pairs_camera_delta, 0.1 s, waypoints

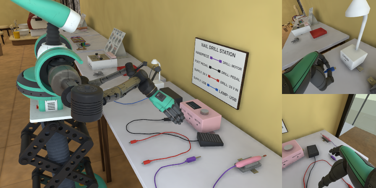R 135 88 1047, 30 70 65, 74 27 -62, 96, tips 15 -12 123, 21 106 124, 4 106 125, -13 107 122, -28 104 102. L 4 -56 1640, 43 78 46, 22 41 -89, 2, tips 18 -33 107, 18 -57 109, 7 -45 63, -10 -43 56, -22 -41 51. Base. Camera 686, -1 -91 -41

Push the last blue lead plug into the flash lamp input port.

R: position x=-1 y=+0 z=+0 rotation rx=-0.2 ry=-0.4 rz=+0.0 | L: position x=+16 y=+13 z=+28 rotation rx=-0.1 ry=-7.8 rz=-3.5 grip=-2 thumb thumb_x=+1 thumb_y=-10 thumb_z=-5 index index_x=+2 index_y=+11 index_z=-6 middle middle_x=+0 middle_y=+0 middle_z=+0 ring ring_x=+0 ring_y=+0 ring_z=+0 little little_x=+0 little_y=+0 little_z=+0 | base forward=+0 left=+0 turn_left=+0.0
